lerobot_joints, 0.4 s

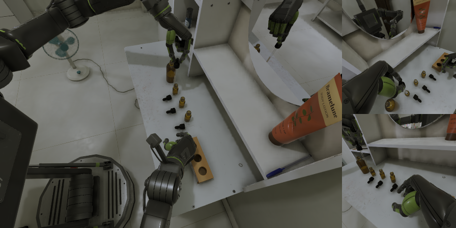R joints 71 32 -83 100 -118 37 -110, 499 55 55, -19 64 -74, 96 29 0, 17, tips 15 24 124, 15 69 125, 6 43 74, -10 40 66, -22 39 60. L joints 81 60 -60 87 93 -72 18, 551 287 193, -10 -34 -94, -97 23 2, 0, tips 15 -36 124, 16 -59 126, 6 -44 73, -10 -41 65, -21 -39 58. Torso joints 280. Base. Camera 428 -161 594, 13 50 -86, 98 -19 4
{"right_j1.pos": 71.1, "right_j2.pos": 32.4, "right_j3.pos": -83.0, "right_j4.pos": 100.0, "right_j5.pos": -117.8, "right_j6.pos": 36.7, "right_j7.pos": -109.7, "right_grip.pos": 18, "right_thumb_x.pos": 14.7, "right_thumb_y.pos": 23.9, "right_thumb_z.pos": 124.2, "right_index_x.pos": 15.2, "right_index_y.pos": 68.8, "right_index_z.pos": 125.0, "right_middle_x.pos": 6.4, "right_middle_y.pos": 43.5, "right_middle_z.pos": 74.3, "right_ring_x.pos": -9.9, "right_ring_y.pos": 40.3, "right_ring_z.pos": 66.3, "right_little_x.pos": -21.6, "right_little_y.pos": 39.2, "right_little_z.pos": 60.1, "left_j1.pos": 80.5, "left_j2.pos": 59.9, "left_j3.pos": -59.9, "left_j4.pos": 87.0, "left_j5.pos": 93.4, "left_j6.pos": -72.0, "left_j7.pos": 18.5, "left_grip.pos": 0, "left_thumb_x.pos": 14.7, "left_thumb_y.pos": -36.0, "left_thumb_z.pos": 124.2, "left_index_x.pos": 16.0, "left_index_y.pos": -58.9, "left_index_z.pos": 125.6, "left_middle_x.pos": 5.8, "left_middle_y.pos": -43.9, "left_middle_z.pos": 72.6, "left_ring_x.pos": -10.0, "left_ring_y.pos": -40.6, "left_ring_z.pos": 64.6, "left_little_x.pos": -21.5, "left_little_y.pos": -39.3, "left_little_z.pos": 58.4, "t1.pos": 279.9, "forward.pos": 0.0, "left.pos": 0.0, "turn_left.pos": 0.0}

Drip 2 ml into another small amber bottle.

{"right_j1.pos": 71.0, "right_j2.pos": 32.4, "right_j3.pos": -83.0, "right_j4.pos": 100.0, "right_j5.pos": -117.8, "right_j6.pos": 36.7, "right_j7.pos": -109.7, "right_grip.pos": 18, "right_thumb_x.pos": 14.8, "right_thumb_y.pos": 23.7, "right_thumb_z.pos": 124.2, "right_index_x.pos": 15.1, "right_index_y.pos": 69.1, "right_index_z.pos": 125.0, "right_middle_x.pos": 6.4, "right_middle_y.pos": 43.5, "right_middle_z.pos": 74.4, "right_ring_x.pos": -9.9, "right_ring_y.pos": 40.3, "right_ring_z.pos": 66.4, "right_little_x.pos": -21.4, "right_little_y.pos": 39.2, "right_little_z.pos": 60.1, "left_j1.pos": 80.3, "left_j2.pos": 59.8, "left_j3.pos": -59.8, "left_j4.pos": 86.8, "left_j5.pos": 93.4, "left_j6.pos": -71.6, "left_j7.pos": 18.3, "left_grip.pos": 0, "left_thumb_x.pos": 15.3, "left_thumb_y.pos": -37.8, "left_thumb_z.pos": 123.5, "left_index_x.pos": 16.2, "left_index_y.pos": -57.1, "left_index_z.pos": 124.9, "left_middle_x.pos": 5.7, "left_middle_y.pos": -43.9, "left_middle_z.pos": 73.2, "left_ring_x.pos": -10.2, "left_ring_y.pos": -40.6, "left_ring_z.pos": 65.3, "left_little_x.pos": -20.9, "left_little_y.pos": -39.4, "left_little_z.pos": 59.1, "t1.pos": 279.7, "forward.pos": 0.0, "left.pos": 0.0, "turn_left.pos": 0.0}
